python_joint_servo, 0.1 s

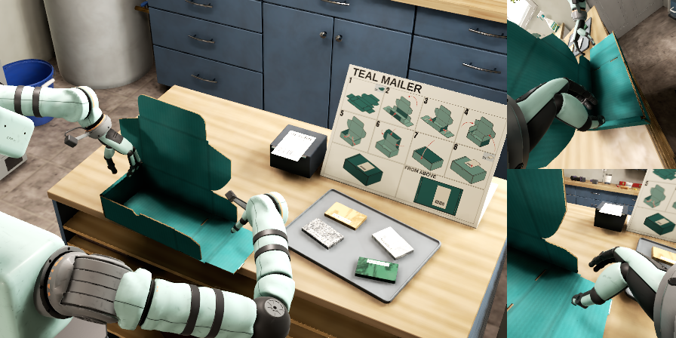R joints 39 60 -32 96 89 -58 64, 552 -232 44, -7 60 -80, 99 -5 -12, 60, tips 13 3 104, 18 76 105, 3 75 105. L joints 87 56 -75 99 113 -62 9, 508 81 116, -3 8 -100, -39 92 9, 24, tips 13 -21 104, 18 -57 105, 3 -58 105. Torso joints 258. Base. Camera -513 -867 1178, 68 39 -62, 48 -88 -2
right.servo_j([0.679, 1.049, -0.555, 1.684, 1.560, -1.019, 1.110])
right.gripper.move(0.060)
right.move_thumb(0.013, 0.003, 0.104)
right.move_index(0.018, 0.076, 0.105)
right.move_middle(0.003, 0.075, 0.105)
left.servo_j([1.519, 0.973, -1.316, 1.722, 1.974, -1.086, 0.161])
left.gripper.move(0.024)
left.move_thumb(0.013, -0.021, 0.104)
left.move_index(0.018, -0.057, 0.105)
left.move_middle(0.003, -0.058, 0.105)
torso.move(0.258)
base.move(0.000, 0.000, 0.000)

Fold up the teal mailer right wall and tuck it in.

right.servo_j([0.636, 1.025, -0.508, 1.677, 1.567, -0.974, 1.104])
right.gripper.move(0.059)
right.move_middle(0.003, 0.075, 0.106)
left.servo_j([1.481, 0.880, -1.275, 1.617, 2.078, -1.131, -0.076])
left.move_index(0.017, -0.058, 0.105)
left.move_middle(0.003, -0.058, 0.106)
